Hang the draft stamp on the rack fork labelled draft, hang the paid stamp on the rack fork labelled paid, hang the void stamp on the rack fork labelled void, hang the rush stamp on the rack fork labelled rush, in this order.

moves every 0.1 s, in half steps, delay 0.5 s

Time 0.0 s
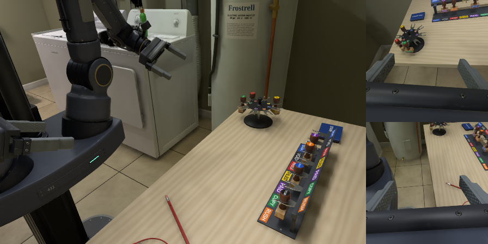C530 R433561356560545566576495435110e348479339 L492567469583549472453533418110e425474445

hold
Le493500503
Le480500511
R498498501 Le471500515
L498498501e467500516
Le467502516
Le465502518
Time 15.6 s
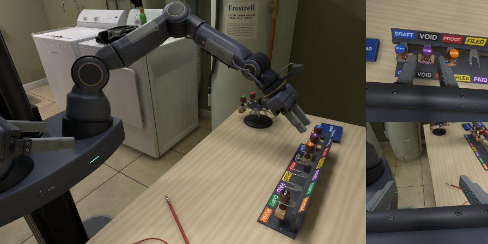C530 R434561356560545566576495435110e348479339 L584599407558570458441500419036e494528477

L523530481
L522526482
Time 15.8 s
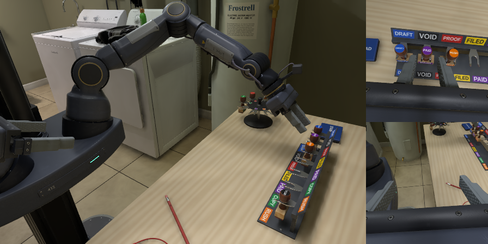C530 R433561356560545566576495435110e348479339 L584599407558570458441500420036e493528477

L516520487
L507508492
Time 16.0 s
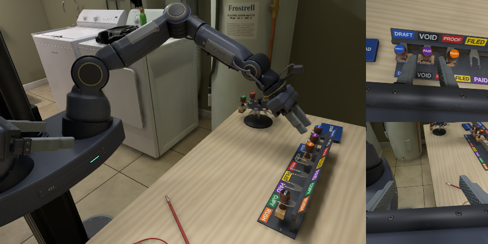C530 R433561356560545566576495435110e348479339 L585600407558570458441500420036e494528477

hold
hold
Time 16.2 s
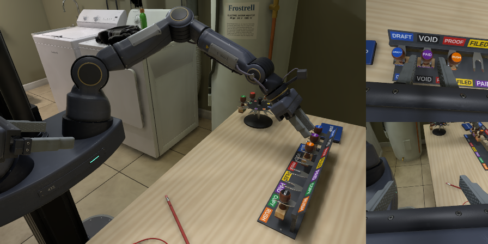C530 R433561356560545566576495435110e348479339 L587603405558570457441500420036e496531475

hold
L498498501500500500464
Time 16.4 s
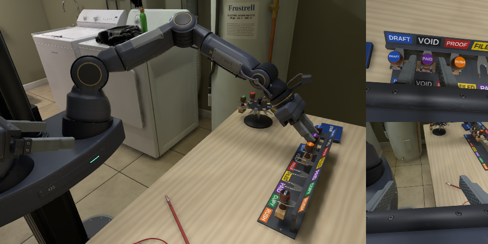C530 R433561356560545566576495435110e348479339 L590606403558570458441500420036e498535473

hold
hold
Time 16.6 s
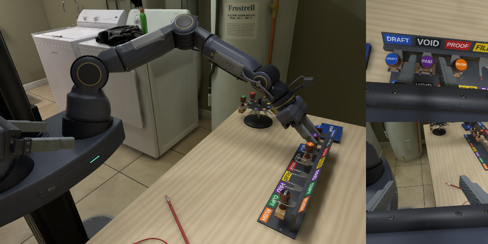C530 R433561356560545566576495435110e348479339 L591607402558570458441500420036e499537472

hold
hold
hold
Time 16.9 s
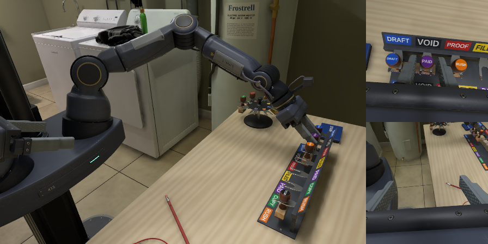C530 R433561356560545566576495435110e348479339 L591607402558570458441500420036e499537472

L497494500
L496490501
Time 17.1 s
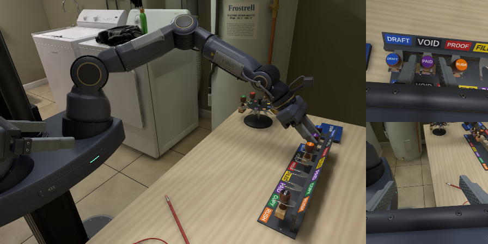C530 R433561356560545566576495435110e348479339 L591607402558570458441500420036e499537472

L491486505
L483486511499500498500
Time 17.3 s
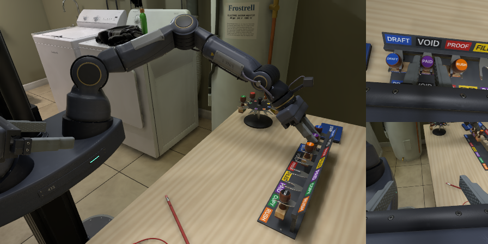C530 R433561356560545566576495435110e348479339 L591607402558570458441500420022e499537472

L471490521
L463500527
L455498524
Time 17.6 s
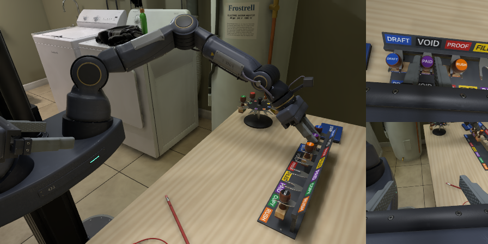C530 R434561356560545566576495435110e348479339 L591607402558570458441500420022e499537472

L444498514
L441498497e480434478
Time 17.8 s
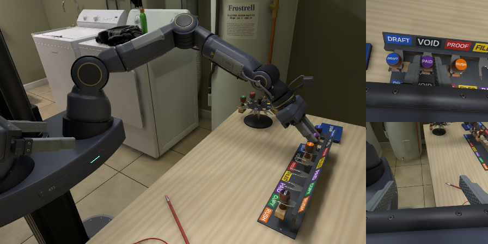C530 R434561356560545566576495435110e348479339 L590605403558570457441500420022e499536472

L448498470e489432445
L454498452e491434419
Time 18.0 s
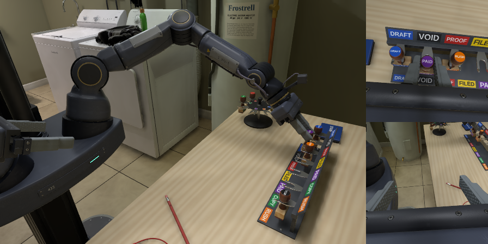C530 R433561356560545566576495435110e348479339 L587605406558569457441500419022e497534475

L458502451e488434396
L463498461e483438383
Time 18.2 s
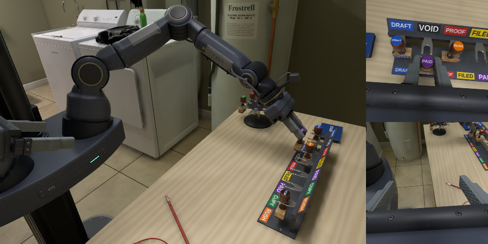C530 R433561356560545566576495435110e348479339 L582605408558569457441500419022e495530477

L469496468e480452395
L473496470e482468414
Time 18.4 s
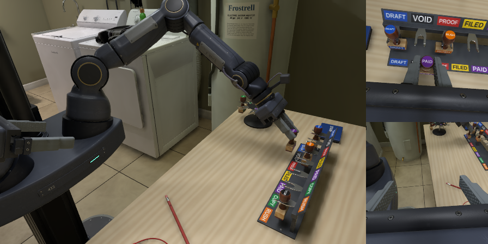C530 R433561356560545566576495435110e348479339 L576605407558569457441500420022e492523475

L475498469e483480429
L462500453
